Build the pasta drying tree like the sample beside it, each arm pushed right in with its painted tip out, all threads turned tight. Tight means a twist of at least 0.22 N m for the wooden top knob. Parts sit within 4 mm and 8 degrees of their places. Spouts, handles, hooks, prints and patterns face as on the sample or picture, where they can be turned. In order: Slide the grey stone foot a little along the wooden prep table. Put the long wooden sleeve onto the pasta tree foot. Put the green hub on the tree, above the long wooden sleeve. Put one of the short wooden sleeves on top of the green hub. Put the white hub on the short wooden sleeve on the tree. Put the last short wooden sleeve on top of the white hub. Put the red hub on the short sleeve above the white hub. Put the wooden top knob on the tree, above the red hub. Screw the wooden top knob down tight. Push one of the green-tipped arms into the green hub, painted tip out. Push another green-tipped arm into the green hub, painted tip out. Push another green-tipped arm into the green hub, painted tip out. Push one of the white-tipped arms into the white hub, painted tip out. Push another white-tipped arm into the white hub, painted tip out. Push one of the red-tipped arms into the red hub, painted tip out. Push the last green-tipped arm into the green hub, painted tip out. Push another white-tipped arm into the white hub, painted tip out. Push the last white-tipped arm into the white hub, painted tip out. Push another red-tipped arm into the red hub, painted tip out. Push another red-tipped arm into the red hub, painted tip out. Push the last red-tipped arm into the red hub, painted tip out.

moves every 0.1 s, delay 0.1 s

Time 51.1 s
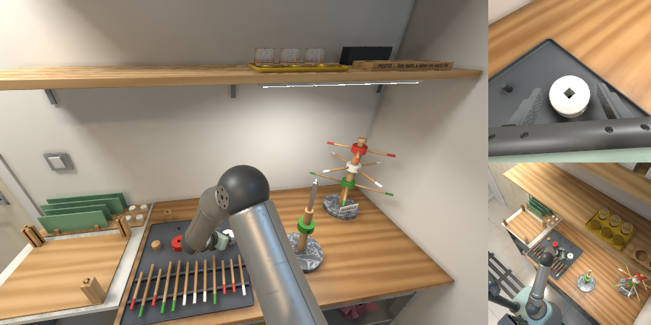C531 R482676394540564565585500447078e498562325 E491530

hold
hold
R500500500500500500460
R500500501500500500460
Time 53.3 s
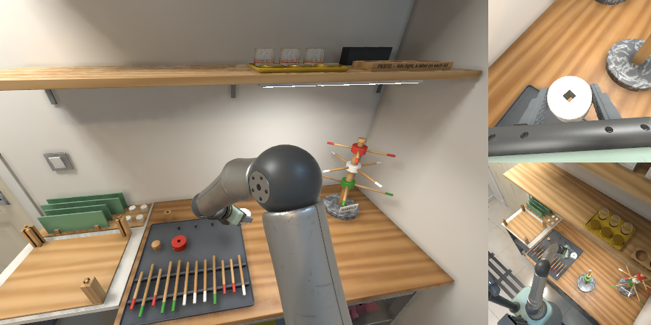C531 R503637389554570546564501423058e516540304 E491530

R533444489499520499500
R533443490500520498500
R534442491501520497500
R533443491501520496500
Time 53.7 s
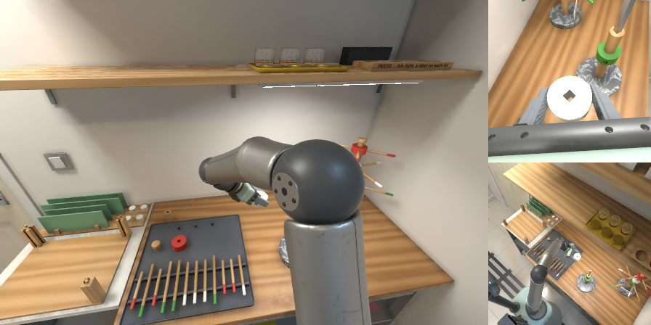C531 R518612385567569527538500408058e521535295 E491530

R532444491501517495500
R531447492501513496500
R525458493501507497500
R518472496501503498500
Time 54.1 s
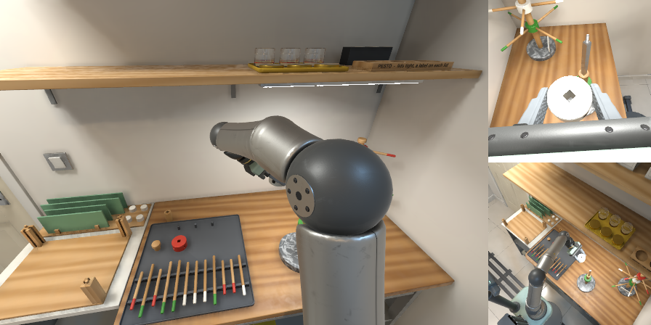C531 R530590381574566513518500402058e523534292 E491530

R509486499
R503496500
hold
hold
